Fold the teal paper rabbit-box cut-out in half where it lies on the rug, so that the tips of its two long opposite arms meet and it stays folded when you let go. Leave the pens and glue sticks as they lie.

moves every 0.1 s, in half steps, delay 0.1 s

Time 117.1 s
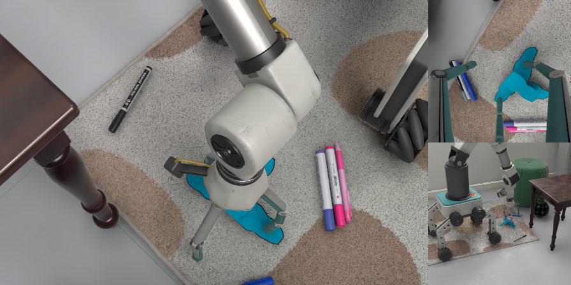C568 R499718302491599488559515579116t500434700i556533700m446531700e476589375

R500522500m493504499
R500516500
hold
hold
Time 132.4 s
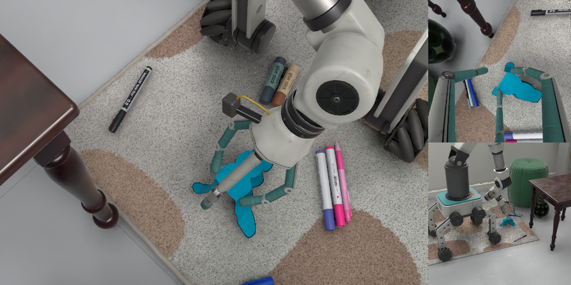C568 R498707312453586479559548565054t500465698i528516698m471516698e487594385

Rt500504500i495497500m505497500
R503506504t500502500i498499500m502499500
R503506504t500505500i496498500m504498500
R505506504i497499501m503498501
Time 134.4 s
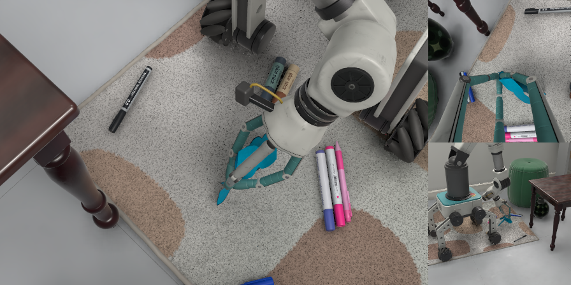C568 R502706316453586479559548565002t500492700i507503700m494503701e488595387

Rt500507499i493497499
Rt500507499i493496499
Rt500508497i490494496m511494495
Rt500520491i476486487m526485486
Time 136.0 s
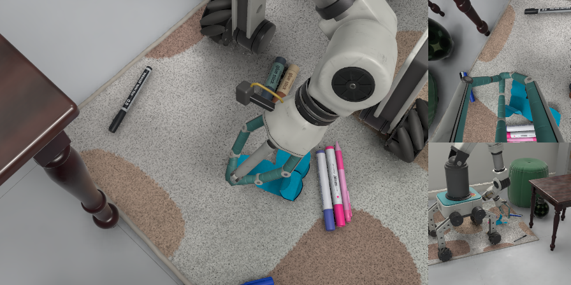C568 R502706316453586479559548565000t500501697i506501701m500507701e488595387

Rt500521491i465482481m528477481
hold
Rt500515494i472486486m521481486
Rt500508497i482492492m512487492
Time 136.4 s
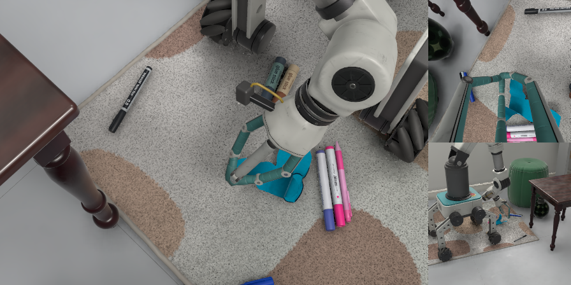C568 R502706316453586479559548565000t500500697i506501701m500507701e488595387

Rt500501500i490497496m504492496
Rt500500501i492498497m503493497
Rt500501500m505494497
Rt500502499
hold
R500500500501498498500t500502499i492498497
R500492500500492491500t500498500i496500498m502497498
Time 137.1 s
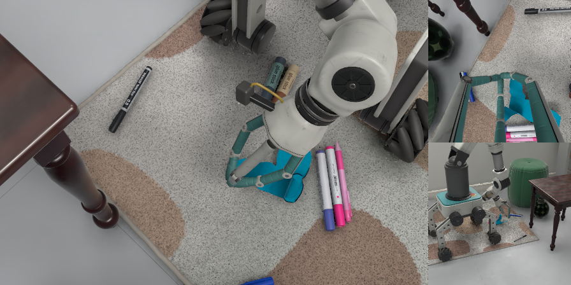C568 R502706316453586479559548565000t500498698i507503701m496505701e488595387

R499482502498484486500t500495500i499502498m499499498
R499474502498478481500t500488501i506506499m492504499
R504472502497476479500t500493501i503503500m496502500
R507472499498474477500t500492500i507504500m493504500
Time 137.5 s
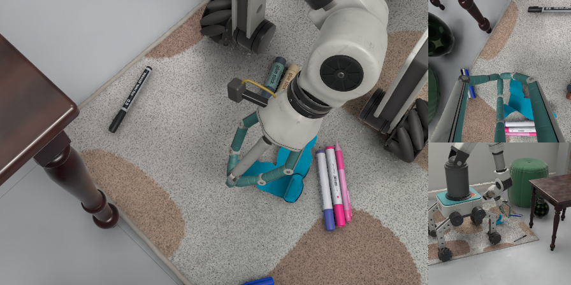C568 R502704316459588476557545569005t500491698i507505700m494506700e482594391

R512474499498474477500t500496500m495502500
R514476498498474477500t500491501i508504500m491504500
R516478499498474477500t500496501i504502500m496501500
R519482498498474477500t500493500i507503500m494503500
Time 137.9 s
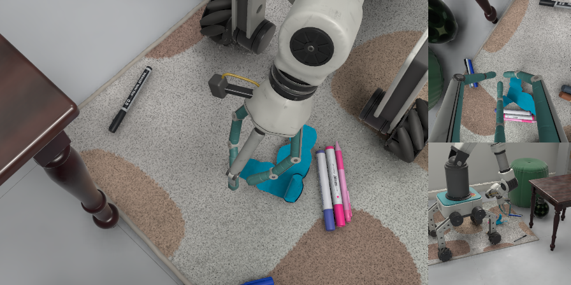C568 R505700315474592471552539576023t500482699i515510700m485510700e470591395

R518484495498474477500t500497500i503501500m497501500
R522488495498476477500t500493500i507503500m493504500
R522490495498476477500t500498500i502501499m497501499
R525492494498474475500t500493500i506503499m494503499
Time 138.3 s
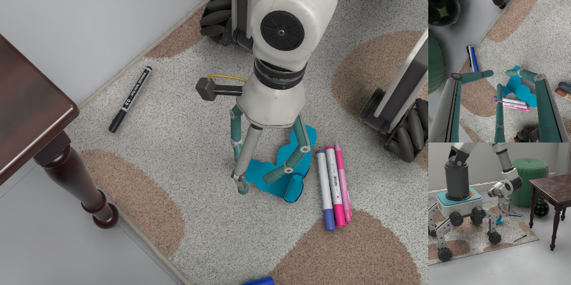C568 R509697314490594467546534582037t500475699i521512700m479513700e462588398

R522494495498476477500t500490500i509505500m491505500
R515496496499482484500t500485500i513508500m487508500
Rt500484500i515509500m485508500
Rt500483500i515509500m485509500
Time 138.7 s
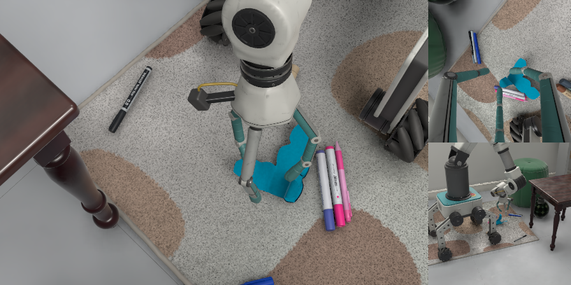C568 R513696314506594466539529587061t500463699i532518699m468518700e456586397

Rt500483500i515509500m485509500
Rt500485500i513508500m486508500
Rm491505500
Ri504502500
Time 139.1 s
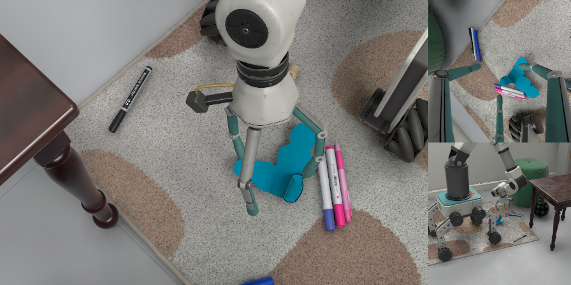C568 R514695314508594466537529588105t500441700i551530699m449530700e455585397

R500502500501502498500t500501500i499499500m501499500
R496500505507512490500t500509500i489493500m511493500
R489498510512522484500t500503500i498498500m502499500
R482498514517530477500t500504500i498499500m503499500
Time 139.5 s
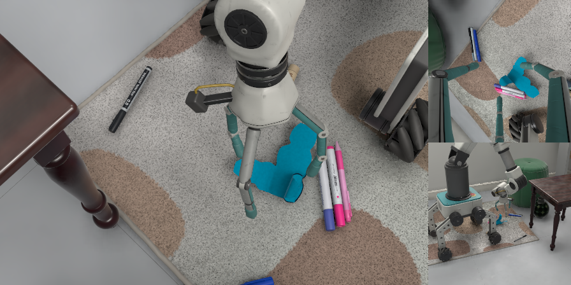C568 R514695314509594466538528588111t500438700i553531699m446531700e455585397

R479498517521532474500t500508500i490495500m509495500
R476500518522534473500t500503500i497499500m502499500
R477502516522534473500t500505500i496498500m504498500
R476504518522534473500t500505499i495497499m506497499
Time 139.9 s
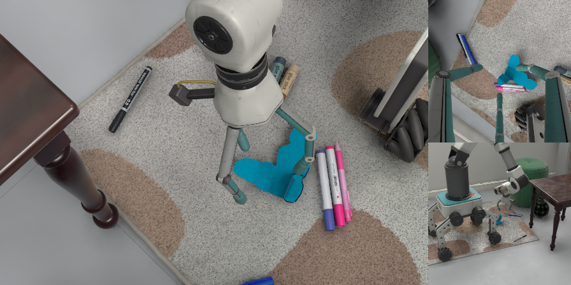C568 R511695316515595473554515583090t500448700i543525700m456526700e451583398

R474506517522534473500t500513499i485491498m516491498
R475506515522534473500t500503500i497498500m502498500
R474508514522534473500t500505500i496497500m504497500
R474510514522534473500t500501501i502501501m498501501
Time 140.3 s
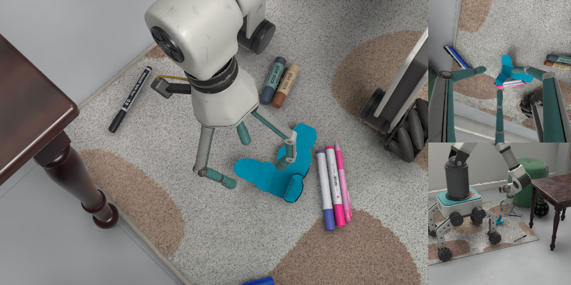C568 R508695320527595481571494570068t500457699i534520698m466520699e448581399

R474512514522534473500t500503500i497499500m503498500
R474514514523534473500i499499500
R473514511523536475500t500508499i490494499m511494499
R475516510521534474500t500502500i499499500m502499500
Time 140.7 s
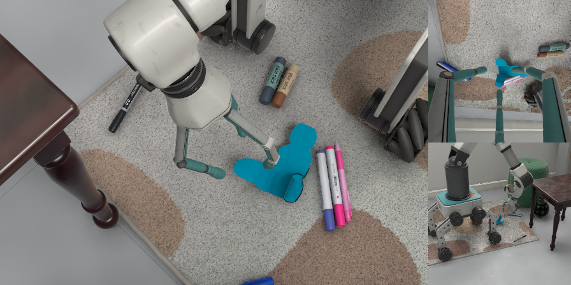C568 R504697322538592486580475554067t500459699i534520699m466519699e444578399

R476518513522534473500t500504501i497498501m504498501
R475518510522534473500t500504501i498499501m502499501
R475520510522534473500t500508500m504498500e486488487
R478522510522534473500i496498500m505497500
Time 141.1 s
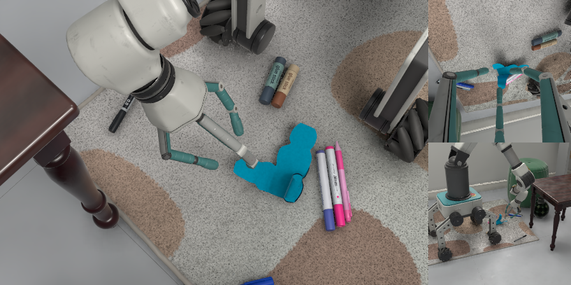C568 R501699325548587489584458535055t500465700i529516699m472516700e443577398

R479524508522536473500t500506500i496498500m505497500
R481526507522536473500t500505500i496498500m504497500
R484528506522534473500t500505500i496498500m503498500
R486528502521534474500t500503499i496497499m505497499
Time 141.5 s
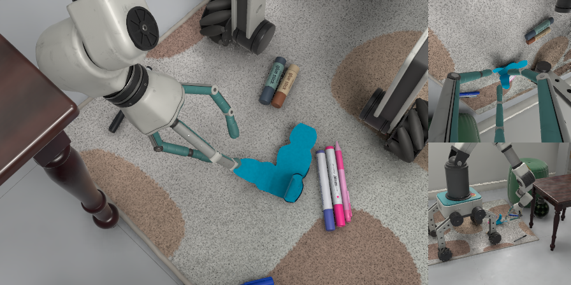C568 R498702326559580488581443513041t500473700i524514699m478513700e443577395

R489530499521534474500t500512497i485491496m516491495
R495530497522534473500t500503499i497498499m504498499
R500532496522534473500t500498501i503502501m495503501
R502530492522534473500t500494502
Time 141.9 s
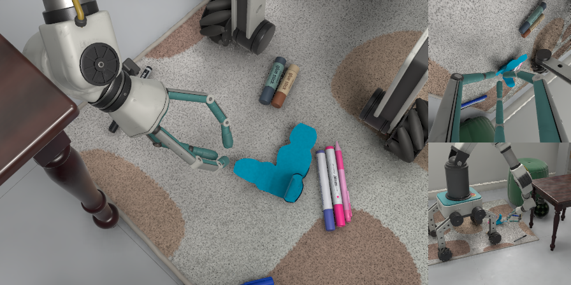C568 R497705326566574486574433494019t500482698i514508697m488507697e449581392

R505528494520532476500
R504520495515524483500m499501501
R504514497
R501508498
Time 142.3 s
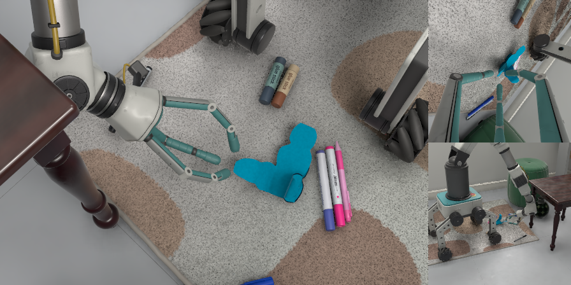C568 R498709325574565481560425473034t500477699i520512699m480511699e458585384

hold
hold
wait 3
R496506498
hold
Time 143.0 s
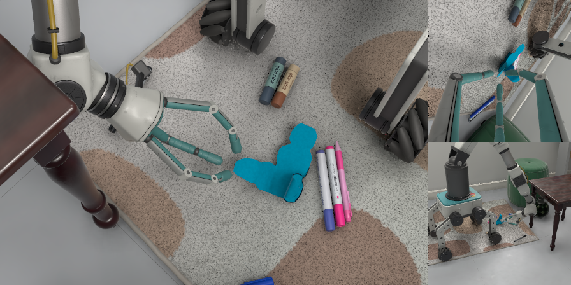C568 R498710325574564480557424469034t500477699i520512699m480512700e460585383

hold
R498504499
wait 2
R503506499
R515510496
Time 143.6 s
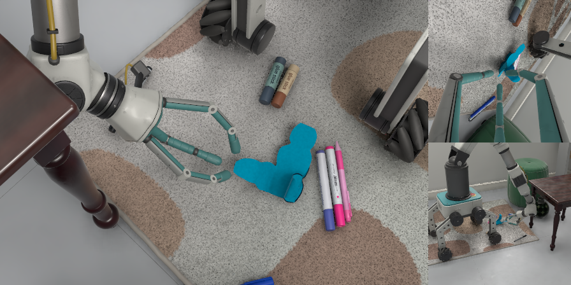C568 R498710325574564480557424469034t500477699i520512699m480512700e460585382

R530516492t500501500i499499501m501499500
R541520488t500504499i496498499m506497498
R544522487t500502500i499500500m502499500
R536522488i499500500
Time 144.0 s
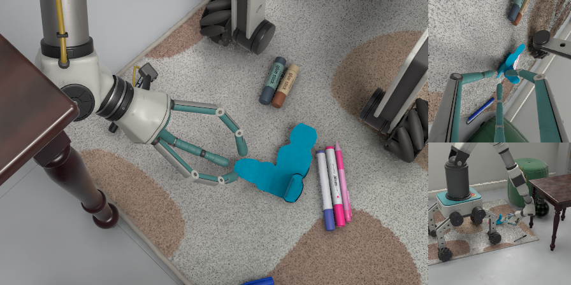C568 R502711324575564480557424469030t500478699i519511699m482511699e463586381

R528518491t500506499i492495498m507496498
R516514494t500501500i499499500m502499500
Rt500503499i497498499m504498499
Rt500499501i502501502m497501502
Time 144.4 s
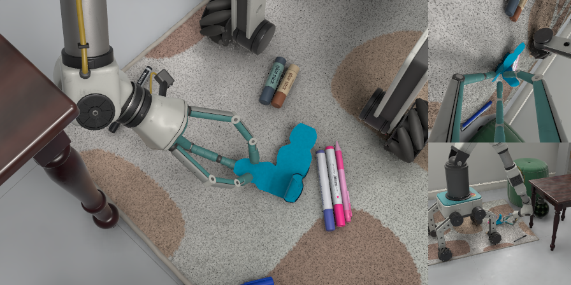C568 R507713323575564480557424469019t500483699i513508698m487508698e467587378

Rt500501501i500500501m500499501
Rt500503501i498499501m501499501
R498508499t500503499i496497498m505497498
Rt500510496i487493495m513493495
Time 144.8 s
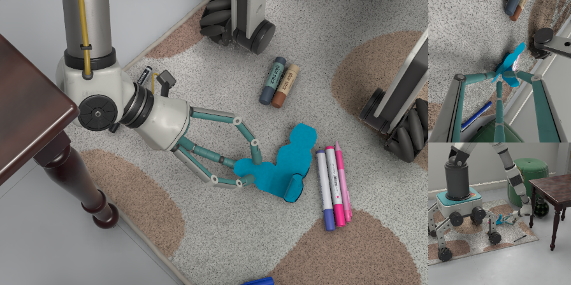C568 R507713323574564480557424469018t500485700i514508699m487507700e467587378

Rt500502499i498499499m503499499
Rt500506499i494497499m506497499
Rt500496502i506503503m493504503
Rt500500502i501501502m498501502
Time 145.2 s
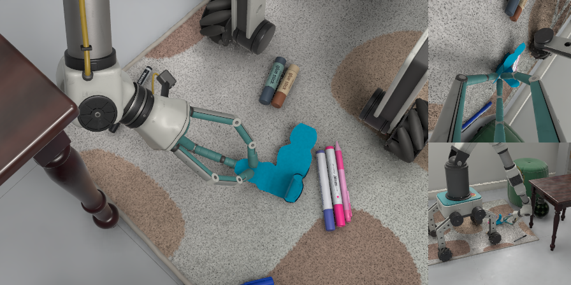C568 R507714323574564480557424469005t500490698i508504697m494504697e468587378

R496506498t500501500i499499500m502499500
Rt500510496i486492494m515491494
Rt500500501i500500501m499500501
Rt500503500i498499500m503498499
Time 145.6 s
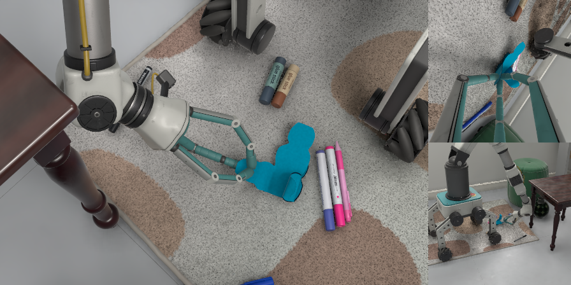C568 R507714323574564480557424469000t500492698i504503697m496503697e468587378

Rt500510497i489493496m512493495
R496508498t500519492i478487489m523487488
Rt500519492i479487489m523487488
hold
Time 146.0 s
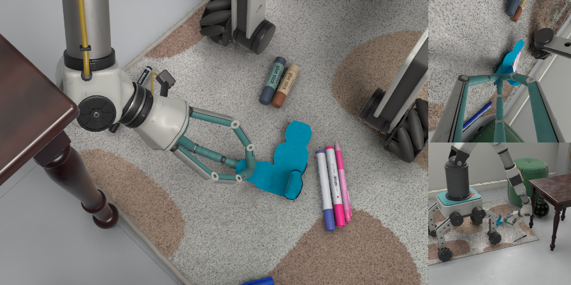C568 R507714323574564480557424469000t500493698i503503697m496503698e468587377

hold
hold
R495506496499500502500
R490504493499500506500e461494530
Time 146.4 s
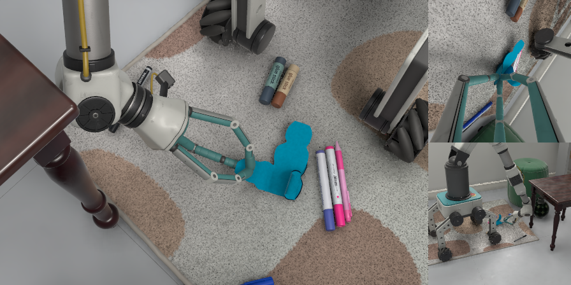C568 R507714323574564480557424469000t500493698i503503697m496503698e468587377

R484498488500502513500e437488554
R476492484501504522500e415478568
R473486483502506529500
R469482481504506535500
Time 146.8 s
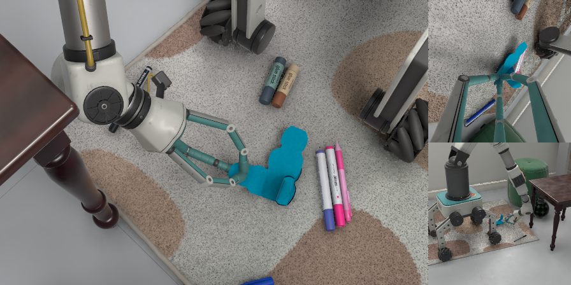C568 R503714321569570480563429468000t500493698i503503697m496503698e462586382

R470480479503506537500
R470478475503506537500
R475480477503506532500
R479482479503506526500e458472505
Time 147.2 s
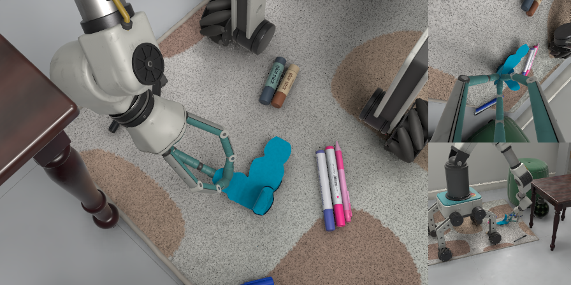C568 R497711318553582480575443465000t500493698i503503697m496503698e450581388

R485488484502506519500e472482502
R489494490
hold
hold
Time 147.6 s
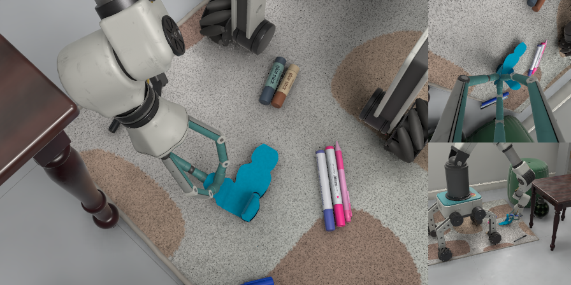C568 R494709316544587480579451462000t500493698i503503697m496503698e445578388

hold
hold
hold
hold
R501500498
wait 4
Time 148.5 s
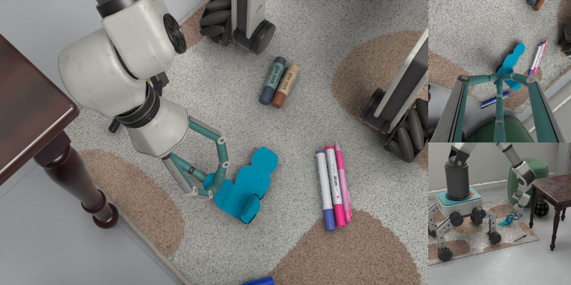C568 R494709315544588479579452462000t500493698i503503697m496502698e445577388

hold
hold
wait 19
Rm523487489
hold
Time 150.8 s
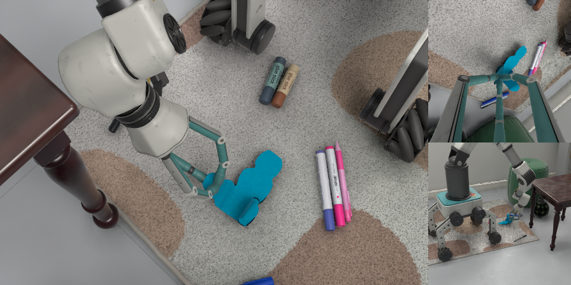C568 R494709315544588479579452462000t500493698i503503697m496502698e445577388

hold
hold
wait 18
R500512500507502512500
R500522500514504526500
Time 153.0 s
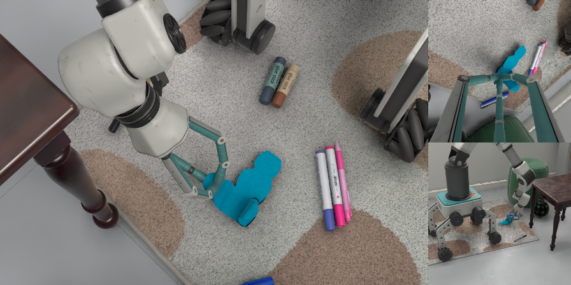C568 R494709315544588479579452462000t500493698i503503697m496502698e445577388

R502534501518504537500
R501540498520502542500
R501542498519502544500
R502542496521500545500
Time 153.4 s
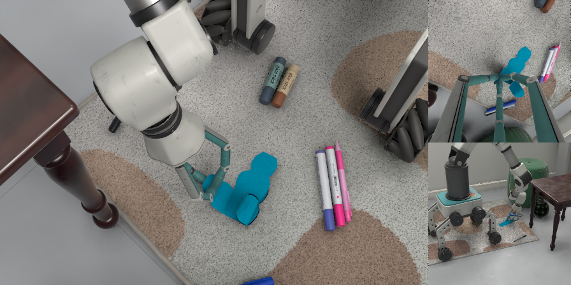C568 R493715316527596488586471457000t500493698i503503697m496502698e451581386

R504538497521500545500
R506534496522500543500
R507526494522500543500
R510518493521500545500
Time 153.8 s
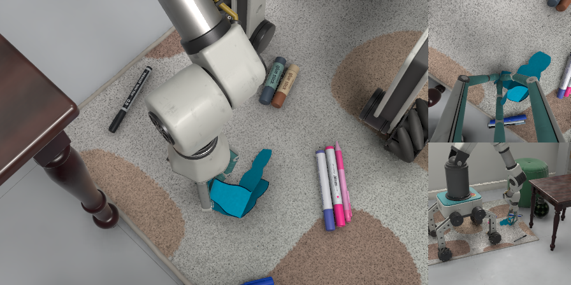C568 R492721317504600499590496456000t500493698i503503697m496502698e463586379

R511512494521500545500
R512508493521500545500
R512508493523500546500
R512506493522500543500
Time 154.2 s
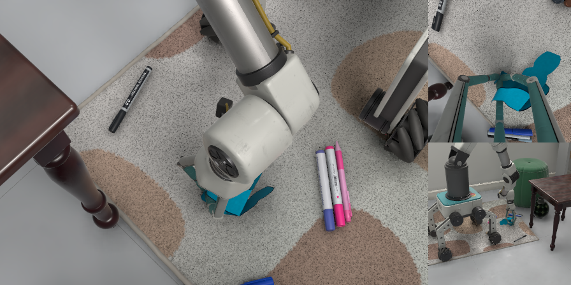C568 R492722317480597511587522457000t500493698i503503697m496502698e479588369

R509502495516500532500
R504500497509500519500
R499502497
hold
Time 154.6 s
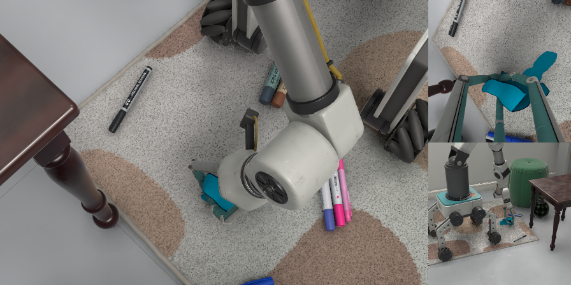C568 R492722317465592518582539459000t500493698i503503697m495502698e501587360

hold
hold
R499502502494500489500
R497492501489500477500e361518561
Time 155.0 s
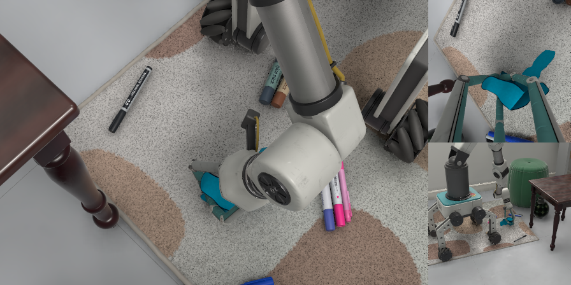C568 R492722317464591518582541459000t500493698i503503697m495502698e503586360

R493480501482500467500
R494466495478500461500
R496462494479500459500
R500462496479500459500
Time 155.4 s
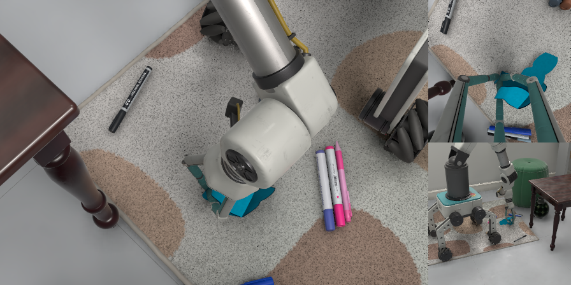C568 R493719317480597510587522457000t500493698i503503697m496502698e483589369

R504466495482500463500
R502472496484500468500
R504480497489500477500t500514495i486490493m517490492
R504490497t500504499i497497499m505497498
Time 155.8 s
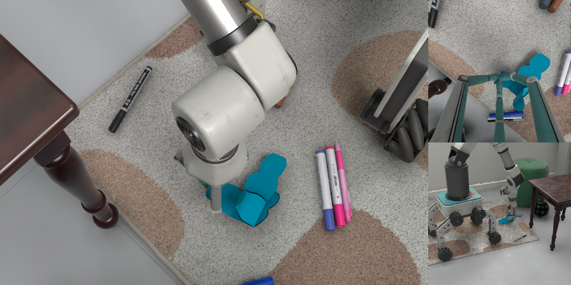C568 R494714315499600501590501456000t500493698i503503697m495502698e466587380

R506496496t500491501i511505502m491505501
Rt500496501i508503502m495504501
R506502496t500490501i512506502m490507501
R506500496t500497501i504502501m496503501
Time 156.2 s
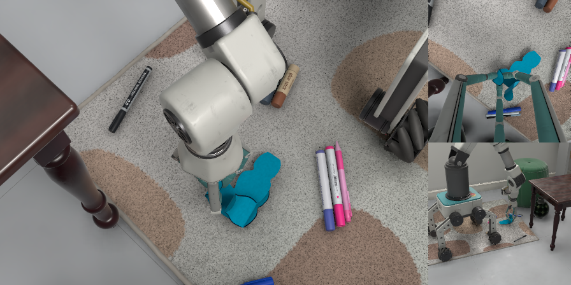C568 R495713315503600499590496456012t500487699i511506699m490506699e463587382

R506492496t500493500i507504500m493504500
R505478498t500498500i502501500m498501500
R504462497t500493500i506504500m494503500
R505450498t500489500i509505500m491505500
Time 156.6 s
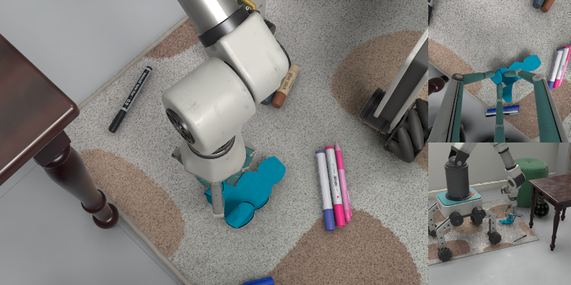C568 R496711314503600499590496456027t500481700i517510699m483510699e463587382

R504458497t500488500i510506500m489506500
R503474499
hold
hold
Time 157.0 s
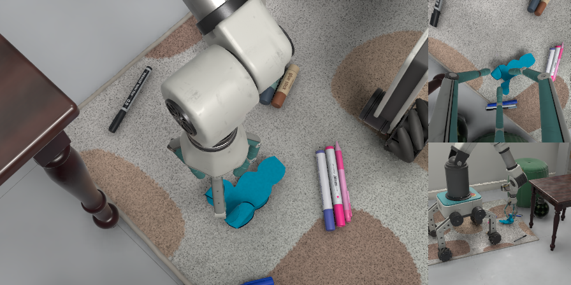C568 R497704314503600499590496456051t500468700i527516699m472516699e459585384

hold
hold
R502500496498486504500t500501500m501500500
R504500491497472505500t500506498i493496498m508496498
R507498486499458506500t500502500i498499500m502499500
